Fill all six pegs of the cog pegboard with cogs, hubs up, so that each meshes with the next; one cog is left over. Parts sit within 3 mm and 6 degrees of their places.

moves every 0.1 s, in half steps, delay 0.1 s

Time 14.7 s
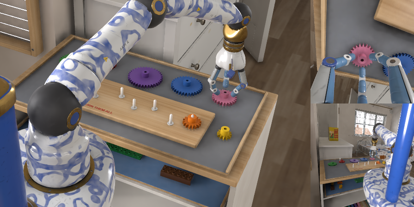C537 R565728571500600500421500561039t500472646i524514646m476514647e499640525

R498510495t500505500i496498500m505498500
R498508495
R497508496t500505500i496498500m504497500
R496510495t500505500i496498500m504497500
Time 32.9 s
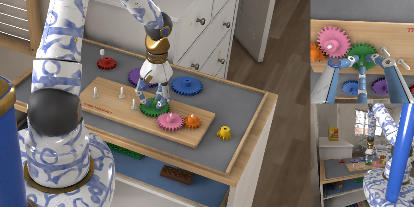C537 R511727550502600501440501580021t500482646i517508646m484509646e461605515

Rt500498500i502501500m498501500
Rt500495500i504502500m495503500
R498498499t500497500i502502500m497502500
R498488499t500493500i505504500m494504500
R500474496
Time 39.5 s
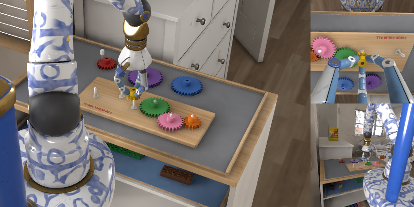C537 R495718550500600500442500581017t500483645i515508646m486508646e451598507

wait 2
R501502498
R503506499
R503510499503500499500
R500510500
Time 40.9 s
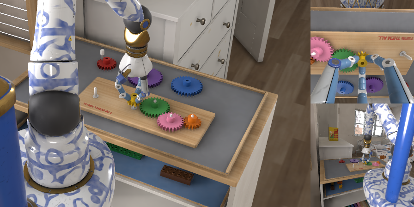C537 R496723551500600501442499581017t500483645i515508646m486508646e453601510

R499512497i488491493
R498512499
R498510499
R499510497
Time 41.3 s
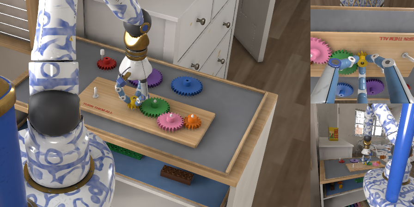C537 R495726551500600501442499581017t500483645i516508646m486508646e453602511

R499510497
R499510497
R499508497
hold
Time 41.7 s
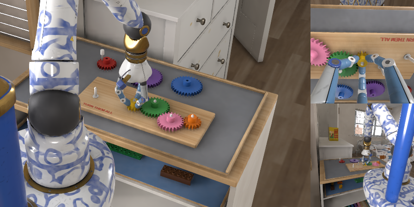C537 R496728551500600501442499581017t500483645i516508646m486508645e454603512

Rt501511495i485491492m512493494
Rt501513494i483489490m514492492
Rt501514493i481488489m516491491
Rt500508496i489493494m509495495
R499502497t500501500i499499500m501499500
R499500497t500499500i501500500m499500500
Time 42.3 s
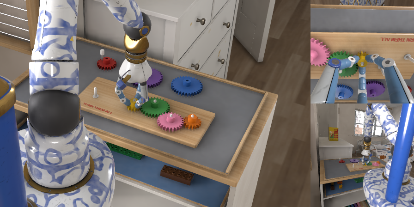C537 R496728551500600501442499581018t500483645i516508646m486508646e454603512

Rt500498500i501501500m499501500
Rt500498500i502501500m498501500
Rt500497500i502501500m498501500
Rt500497500i504502500m497502500
Rm496502500
R498496499t500497500i505503500m494503500
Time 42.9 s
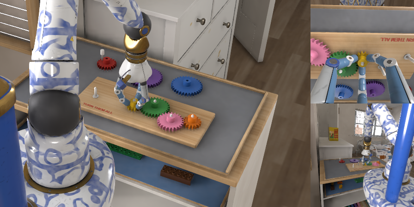C537 R496728551500600501442499581025t500479646i519510646m483509646e454603512

R498482499t500495500i506504500m493504500
R502462501t500495501i504503501m495503501e490500501
R511440506500502500500i502502501
R525438521
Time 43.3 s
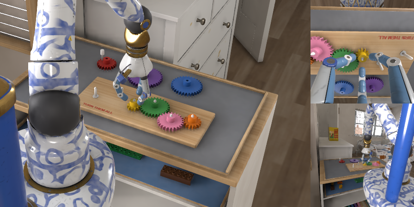C537 R496722551500600501442499581038t500474646i525514646m476513646e452601510

R553464545500504500500t500499500
R575492563498504499500
R583502570498504499500
R582502567500504500500e551576573
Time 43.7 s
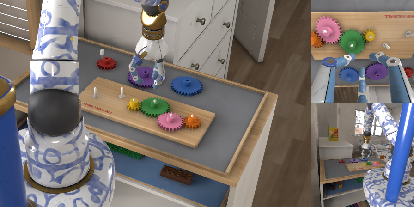C537 R509715562500600500444500583040t500472646i525514647m476514647e456603513

R584504568502504501500e559582568
R583512570503506499500e567588561
R580522566e572596555
R568534555503504499500
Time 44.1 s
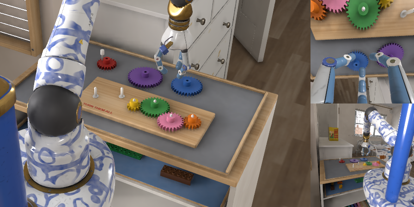C537 R527716577500600499447501585040t500472646i525514647m476514647e467618526

R546544536
R524542518503502499500
R509528505
R500516500
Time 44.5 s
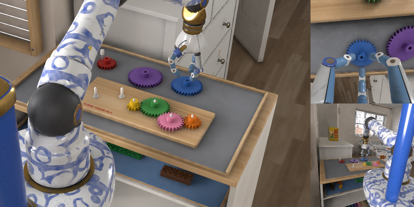C537 R536724585500600499449501586040t500472646i525514647m476514647e477632532

R499506497
R499504497
hold
hold
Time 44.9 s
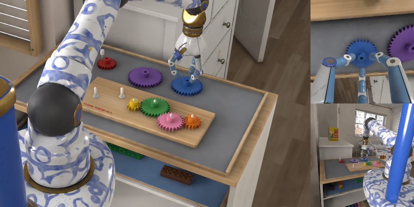C537 R536726585500600500449500586040t500472646i525514647m476514647e478633532

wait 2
R500504496
R502508496
R499510497
R499510497
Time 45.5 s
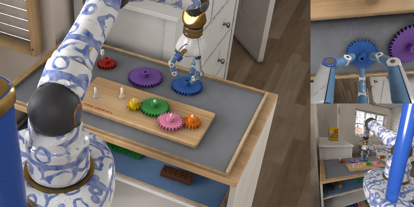C537 R537727585500600500449500586040t500472646i525514647m476514647e478633533

R497510496
R497510496
R497510496
R499510497t500504500i496498500m504498500
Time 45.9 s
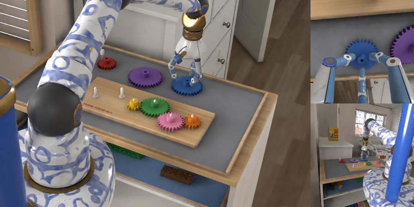C537 R537729585500600500449500586040t500472646i525514647m476514647e478634533

R499510497i495498500m505498500
R497510496t500505500i495497500m505498500
R497508496t500505500i495497500m505497500
R499508497t500504500i495497500m505497500
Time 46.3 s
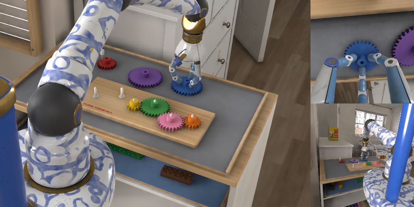C537 R537731585500600500449500586030t500477646i520512647m480512647e479635533

Rt500505500i495497500m505497500
Rt500505500i495497500m505497500
Rt500505500i495497500m505497500
Rt500502499i497498498m503498498
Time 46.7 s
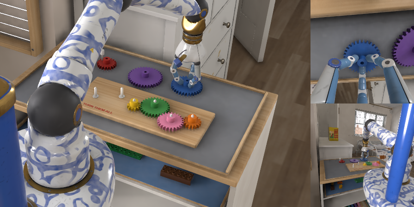C537 R537731585500600500449500586020t500481647i516509648m485509647e479636533

Rt500508496i489494494m510494494
Rt500514493i482490489m517490489
Rt500516491i480488487m520489487
Rt500515492
R497496496
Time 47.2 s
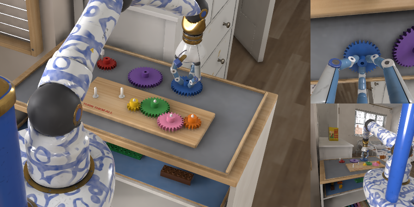C537 R537732585500600500449500586017t500483646i514509646m486508646e479636533

R497484496m519490489
R492466493
R479444489
R460434481500498500500
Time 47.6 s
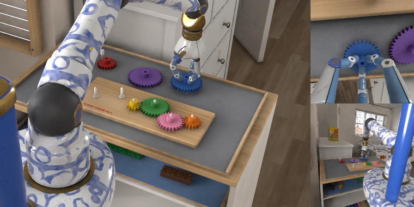C537 R536727585500600500449500586017t500483646i514509646m486508646e478633533

R434442471500496500500e449454488
R415460463500496500500
R404476459500496500500
R403488456
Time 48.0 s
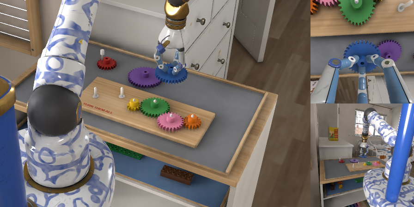C537 R520716579500600501447499585017t500483646i514509646m486508646e466619527

R401494455497496501500
R400500457497496501500
R402502458497496501500e450480479
R412504461497496501500e455486482
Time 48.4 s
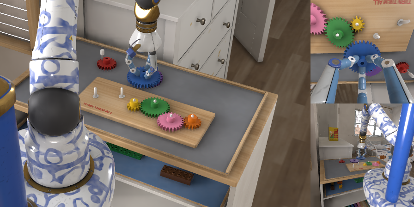C537 R499715570500600501445499583017t500483646i514509646m486507646e453607518

R430506469e470494488
R452508479499498502500e484502500
R475508487
R491506495
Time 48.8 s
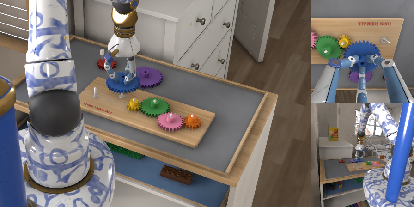C537 R486717564500600500443499582017t500483646i514509646m486508646e445603512

R497506496
Ri481487488m519491489
hold
hold
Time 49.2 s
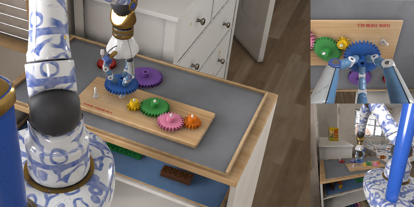C537 R486718564499600500443500582017t500483646i514508646m486508646e445603512

R501502498
R501506498500498500500
R501508498
R499510497
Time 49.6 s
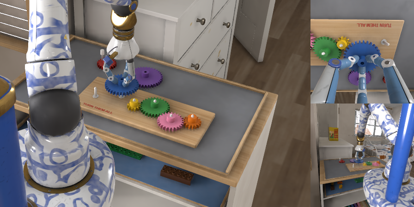C537 R486719564499600500442500582017t500483646i515508646m486508646e445603513

R499510497
R499510497
R499510497
R499510497
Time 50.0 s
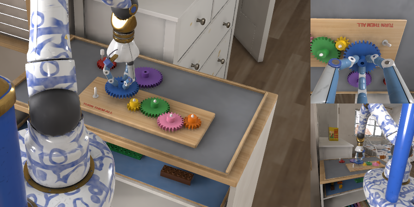C537 R486721564499600500442500582017t500483646i515508646m486508646e446604514

R499510497
R499510497
R499510497
R499510497
